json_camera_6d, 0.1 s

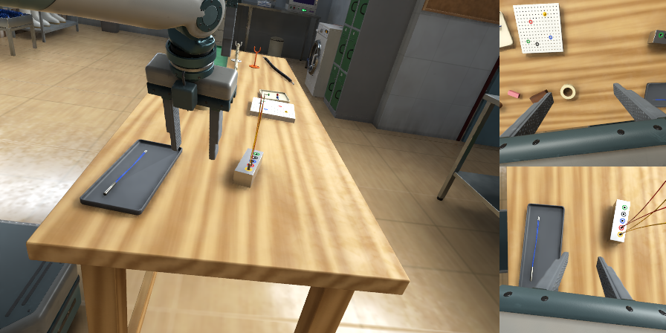R -101 -37 611, -10 65 75, 97 24 -7, 60. L -64 -334 928, -16 86 48, 3 49 -87, 128. Camera 381, 16 -86 -48
{"right": {"position": [-0.101, -0.037, 0.611], "rotation": [0.226, -0.723, 0.653, 0.969, 0.235, -0.074], "gripper": 0.060}, "left": {"position": [-0.064, -0.334, 0.928], "rotation": [0.986, 0.128, 0.102, 0.026, 0.493, -0.869], "gripper": 0.128}}

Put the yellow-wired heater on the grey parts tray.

{"right": {"position": [-0.046, -0.039, 0.631], "rotation": [0.265, -0.843, 0.468, 0.964, 0.242, -0.109], "gripper": 0.060}, "left": {"position": [-0.063, -0.335, 0.928], "rotation": [0.986, 0.128, 0.102, 0.026, 0.493, -0.870], "gripper": 0.128}}
